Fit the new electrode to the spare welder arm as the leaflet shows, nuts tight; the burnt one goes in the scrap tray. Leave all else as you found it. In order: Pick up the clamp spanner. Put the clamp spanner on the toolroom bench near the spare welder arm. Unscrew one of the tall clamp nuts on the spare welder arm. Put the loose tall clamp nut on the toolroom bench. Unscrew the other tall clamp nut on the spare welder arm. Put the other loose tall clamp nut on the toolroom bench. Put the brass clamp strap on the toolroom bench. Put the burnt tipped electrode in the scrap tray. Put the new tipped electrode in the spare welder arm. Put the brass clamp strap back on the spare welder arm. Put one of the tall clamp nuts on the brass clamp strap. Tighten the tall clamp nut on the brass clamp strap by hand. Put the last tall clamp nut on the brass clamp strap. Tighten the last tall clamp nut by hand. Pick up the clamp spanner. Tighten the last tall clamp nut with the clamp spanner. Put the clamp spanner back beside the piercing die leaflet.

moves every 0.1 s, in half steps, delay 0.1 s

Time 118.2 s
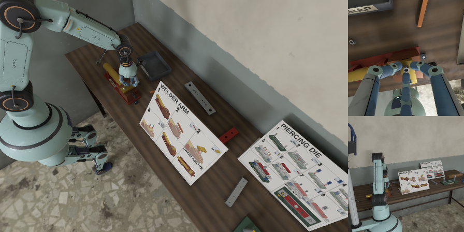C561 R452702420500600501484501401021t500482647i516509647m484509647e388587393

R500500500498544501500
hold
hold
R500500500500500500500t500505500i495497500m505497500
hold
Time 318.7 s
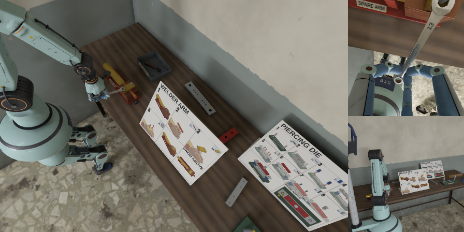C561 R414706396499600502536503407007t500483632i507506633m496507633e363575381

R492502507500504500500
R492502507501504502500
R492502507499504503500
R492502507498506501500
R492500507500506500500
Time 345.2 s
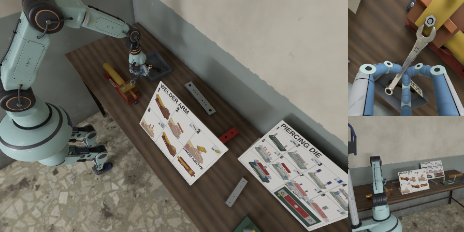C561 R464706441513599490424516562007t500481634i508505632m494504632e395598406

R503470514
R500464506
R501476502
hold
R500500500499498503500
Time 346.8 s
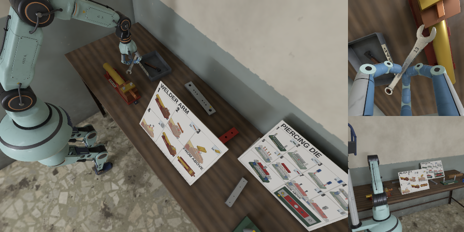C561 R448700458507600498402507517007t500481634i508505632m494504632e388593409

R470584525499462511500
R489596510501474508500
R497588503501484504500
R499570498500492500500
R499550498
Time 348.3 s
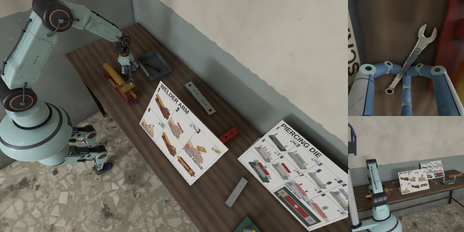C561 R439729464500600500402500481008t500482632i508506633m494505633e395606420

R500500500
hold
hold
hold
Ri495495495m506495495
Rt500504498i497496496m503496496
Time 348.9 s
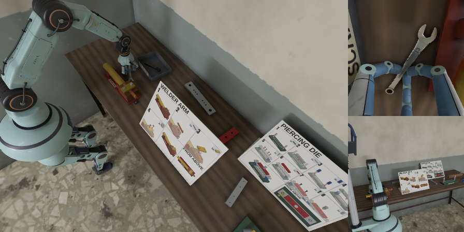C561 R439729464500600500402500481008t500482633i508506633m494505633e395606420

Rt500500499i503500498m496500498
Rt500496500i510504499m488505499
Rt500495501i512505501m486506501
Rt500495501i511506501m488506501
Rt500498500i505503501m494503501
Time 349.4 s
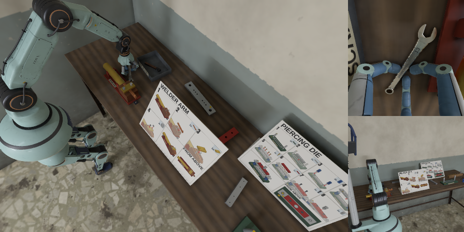C561 R439729464500600500402500481024t500478633i517510632m484510632e395606420

hold
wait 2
R500496500
R500478500
R502456499
R502446499
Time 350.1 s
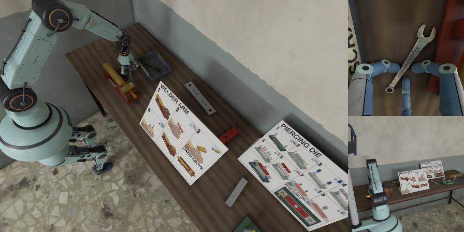C561 R439726464500600500402500481030t500477633i520512633m480512633e394604418

R504448501
R503468501
hold
R500500500
hold
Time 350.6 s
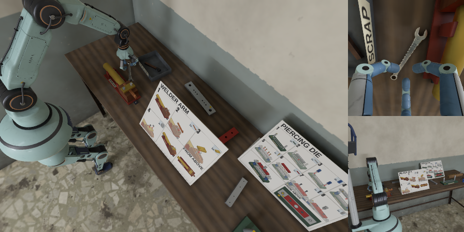C561 R440717464500600500402500481030t500477633i520512633m480512633e392600416

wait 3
R501526502499502503500
R499550503499504504500
R501554502499502504500
R500546500
R500528500
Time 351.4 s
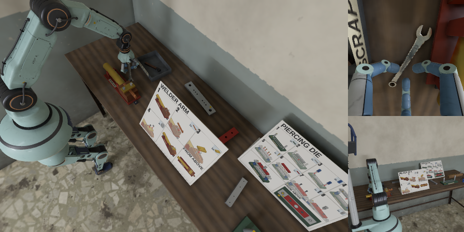C561 R440725465497600499402497483030t500477633i520512633m480512633e395605419

hold
hold
hold
R500502500
R500504500
R500506500
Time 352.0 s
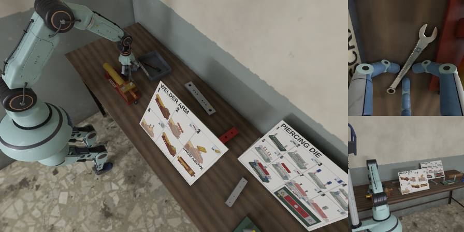C561 R440729465497600499402497482030t500477633i520512633m480512633e396607420

R500508500
R500508500
R500500500t500500501
hold
hold
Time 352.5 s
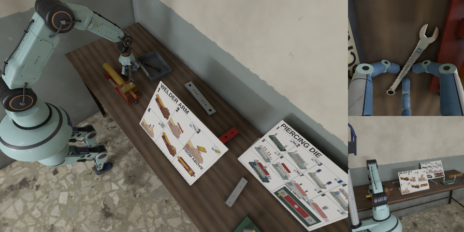C561 R440729465497600499402497482030t500477632i520512633m480512633e396608420

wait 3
Rt500503501i497498500m503498500
Rt500505500i496497500m505497500
R498502501i496497500
Rt500504500i495497500m505497500
Rt500503500i495498500m505497500
Rt500498500i495498500m505497500
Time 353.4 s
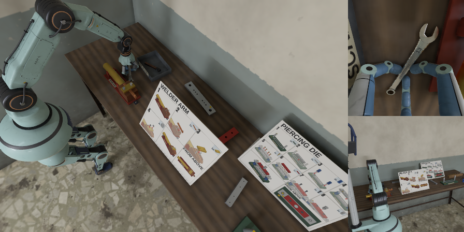C561 R440729465497600500402497482018t500483633i514509633m486508633e396608420

Ri495497500m505497500
Ri495497499m505497499
Ri495497499m505497499
R502502499i496497499m505497499
Ri496497500m504497500
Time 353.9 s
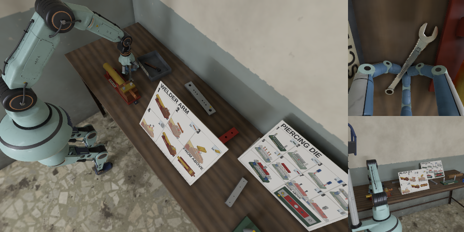C561 R440729465497600499402497482010t500480632i508506633m492505633e396608420

Ri496497500m504497500
Rt500501500i500499499m500499499
Rt500504499i497497497m503497497
Rt500505498i496497496m504497496
hold
Rm505496496
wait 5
R500478500499502498500
R500450500
R497426499501504497500
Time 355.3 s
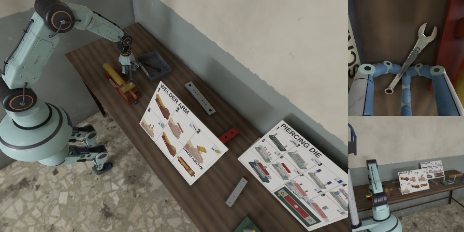C561 R440726465498600499401498483008t500481632i507505633m493504633e394605419

R499412498501508496500
R501404497499514496500
R504400492499520498500
R514412466499532498500
R526430439499546498500
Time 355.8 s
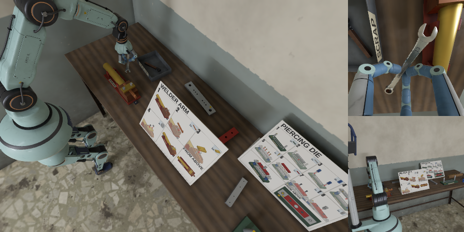C561 R440701463501600500400501496008t500481632i507505633m493504633e386593409

R534460419499552498500
R539486409499554496500
R540498404497556497500
R537502408497554497500
R529514429497542497500
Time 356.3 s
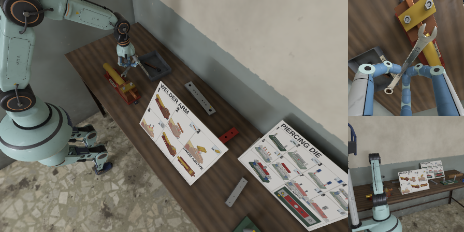C561 R450694440503600498411504545008t500481632i507505633m493504633e386587399

R519526456497528497500
R508522480497514499500
hold
hold
R500498500499500498500
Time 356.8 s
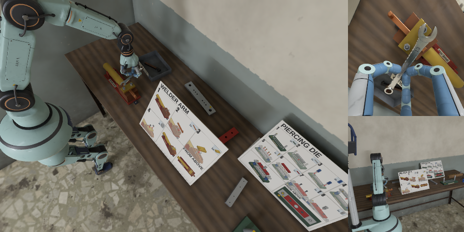C561 R454698431504600497420505560008t500481633i507505633m493504633e387588398

hold
hold
hold
R521506525500498500500
R542510551497496499500
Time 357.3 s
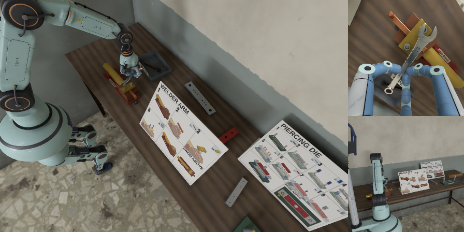C561 R455698433505600497420506560008t500481633i507505633m493504633e389589399

R552518563
R551524557500498500500
R531528530502498499500
R507528502
R497516492
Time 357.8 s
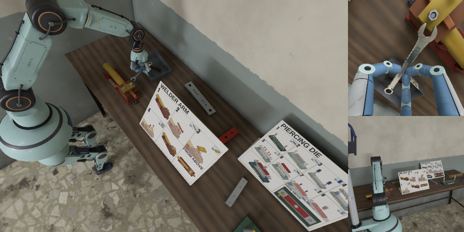C561 R465705443505600496419507558008t500481633i507505633m493504633e398599406

hold
hold
R499500498
R499500496
R498500494500498500500
R498500494
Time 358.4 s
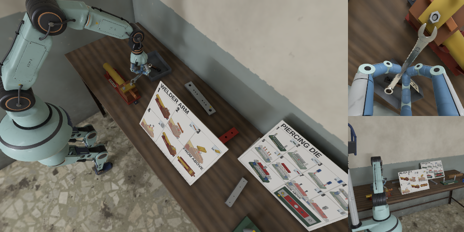C561 R465706443506600496419507558008t500481633i507505633m493504633e397599406

R498500494
R498498494
R498498494
R499500496
R499500496
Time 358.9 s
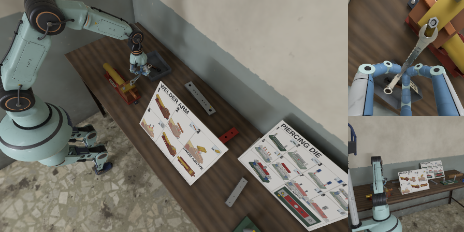C561 R464705441506600496418507557008t500481633i507505632m493504633e397598405

R500500500
hold
hold
hold
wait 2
R496500501500496500500
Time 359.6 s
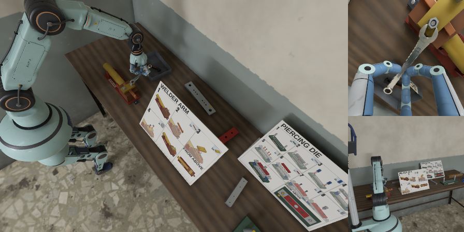C561 R464705441506600496418507557008t500481633i507505632m493504633e397598405

R494500502500490500500
R495500504
hold
R500500500
hold
hold
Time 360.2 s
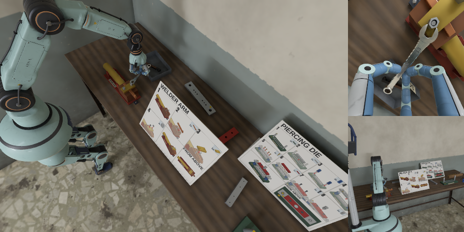C561 R463706442506600496416507554008t500481633i507505632m493504633e397598405

R499498496500496500500
R498498494499492498500
R496500495
R496500495t500505498i496496497
R498498494
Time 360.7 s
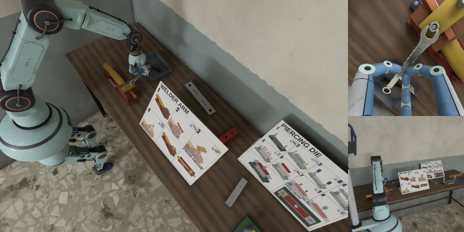C561 R463706441507600496414508551007t500481632i506505632m493504633e396597404

R497498492
R496500493
R496500493
R500500500
hold
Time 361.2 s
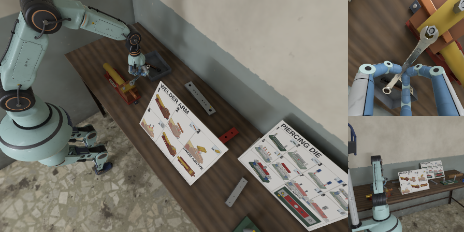C561 R462705439507600496414508551007t500481633i506505633m493504633e395596404

hold
hold
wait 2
R504500501500504500500
R508500499500510500500
R509502497500514500500
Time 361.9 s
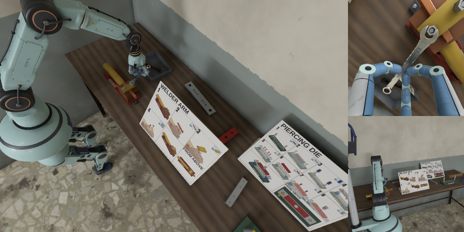C561 R463705439507600496416508554007t500481633i506505633m493504633e396597404

R509502497500512500500
hold
R504500499500502500500t500505498i494495495m507496495
hold
hold
R506500498500506500500
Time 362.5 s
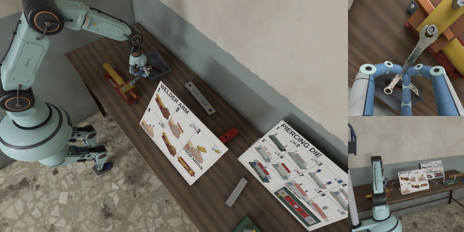C561 R464706439506600495419508558007t500482633i507506633m494505633e397597404

R509500497500512500500
R509500497
hold
hold
R512500504500502500500
R521502512500504500500
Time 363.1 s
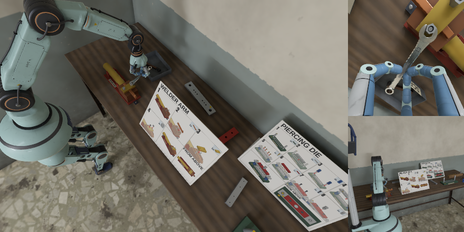C561 R465706439506600495422508562008t500483633i507507633m494506633e397598404

R527502518i493493495m506493495
R529502518500504500500t500505498
R528502516
R528502516501504497500t500505497i492493494
R529502518501504497500
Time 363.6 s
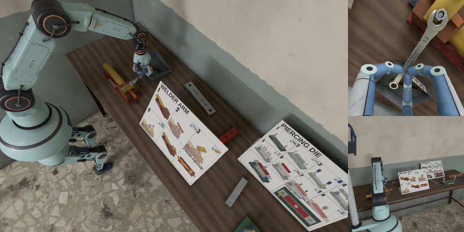C561 R469706442505600494424507565007t500483633i508507634m496507633e401602407

R528502516
R520502510500502500500
hold
hold
R509500501
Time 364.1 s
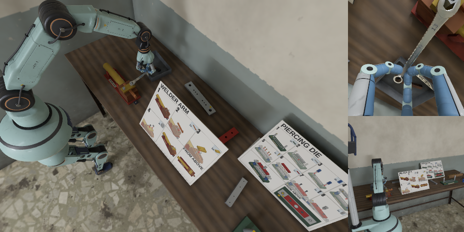C561 R473706445505600494426508567007t500484633i508507634m496507633e403606408

R510500499
R514500497500504500500
R514502497500506500500
R514502497501504497500
R514500497501504497500
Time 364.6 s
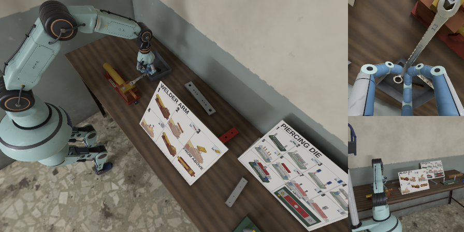C561 R474706445505600494428508569007t500484633i508507634m496507633e404606408

R514500497500504500500
R514502497500504500500
R514502497500504500500
R502500499500500500500
R501502504
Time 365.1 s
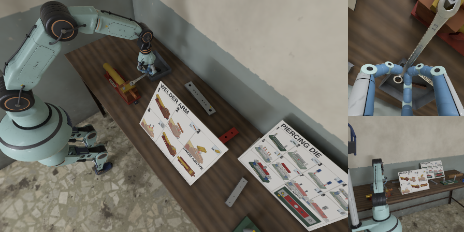C561 R475706444505600494431508572007t500484633i508507634m496507633e404606408

R503502503500500500500
hold
hold
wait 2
R507500502501502497500
R511500501501504497500
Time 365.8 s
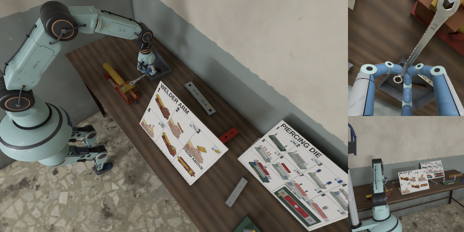C561 R474706444505600494432508572007t500483633i508507634m496506633e404606408

R512498498500506500500
R511500496500506500500
R511502496500504500500
R511500496500504500500
R511500496500504500500
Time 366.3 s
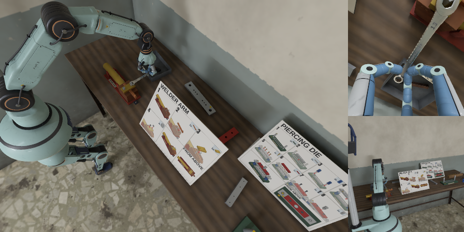C561 R475706443505600494435508575007t500483633i508507634m496507633e405607408

R511500496501504497500
R511500496501506497500
R511500494500506500500
R511502494500504500500
R509502495500504500500
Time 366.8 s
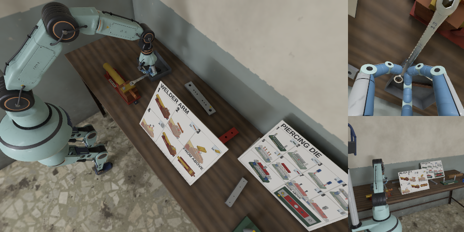C561 R477706442505600494439508579007t500483633i508507634m496507633e405607407

R511500494500504500500
R511500494500506500500
R511500494
R511500494500504500500
R511500494500506500500
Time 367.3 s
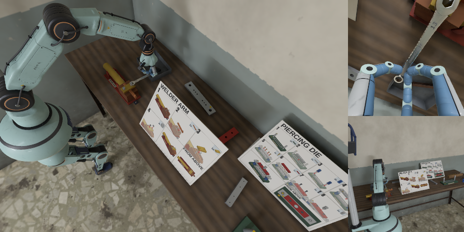C561 R477706441504600493442508581007t500483633i508507634m496507633e406608407

R511500494499506498500
R510500492501504497500
R510500492502504499500
R510500492500506500500
R511500494500506500500
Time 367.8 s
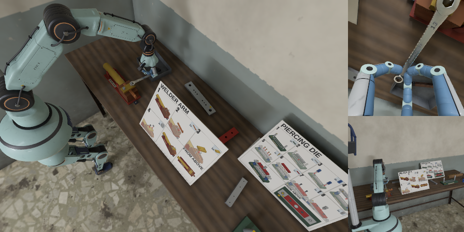C561 R478706440504600494446508584007t500483633i508507634m496507633e406608407

R511500494500504500500
R510500492500504500500
R510500492500506500500
hold
R508500493499504498500
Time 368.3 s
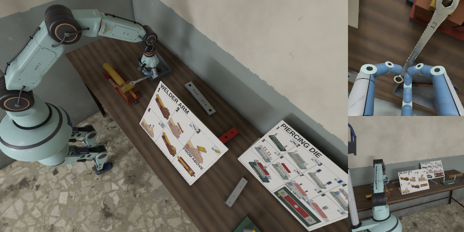C561 R479706439503600493450508586007t500483633i508507634m497507633e407608406

R510500492499506498500
R510500492500506500500
R510500492500504500500
R510500492500504500500
R509500491500506500500
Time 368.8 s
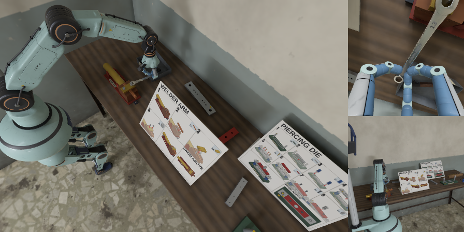C561 R480706438503600493453508588007t500483633i508507634m497507633e407609406

R509500491502506499500
R509502491500506500500
R509500491i491493494
R510500492500504500500
R510500492502506499500
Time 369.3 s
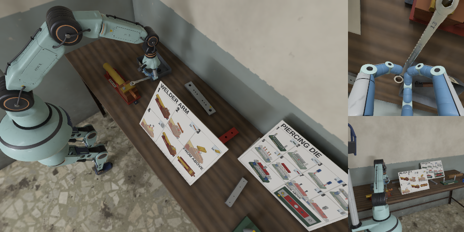C561 R481706436503600493458508590007t500483633i508507634m497507633e408609405

R509500491499506498500
R509500491499504498500
R508500493500504500500
R508500491500506500500
R509502491500506500500
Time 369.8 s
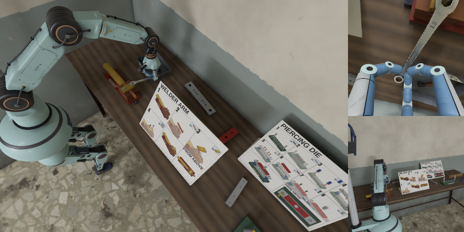C561 R481706435503600493461508592007t500483633i508507634m497507633e408609405

R509502491500504500500
R509500491500504500500
R509500491500506500500
R509500491500506500500
R509500491500504500500
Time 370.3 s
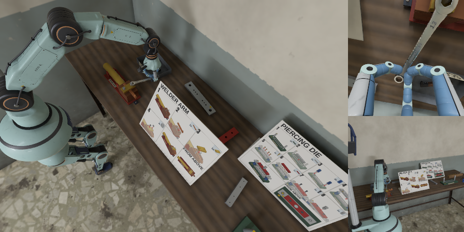C561 R482706434502600493466508594007t500484633i508507634m497507633e409609404

R509500489499504498500
R509502489499506498500
R508500491500506500500
R508500491500506500500
R509500489
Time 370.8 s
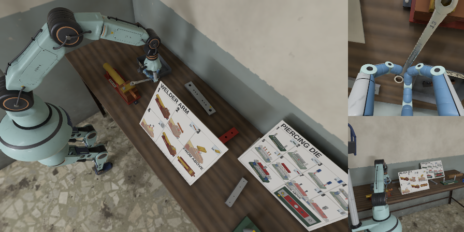C561 R483706433502600492471508595007t500484633i508507634m497507633e409609404

R509500489500504500500
R507500489500506500500
R502500499500500500500
R503500501500500500500
hold
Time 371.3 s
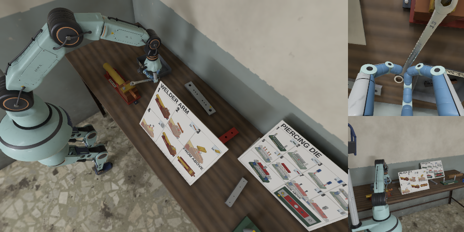C561 R483706432502600492473508596007t500483633i508506634m497507633e409609404

hold
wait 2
R496500495500502500500
R487500494
R480500492500502500500
R475500487
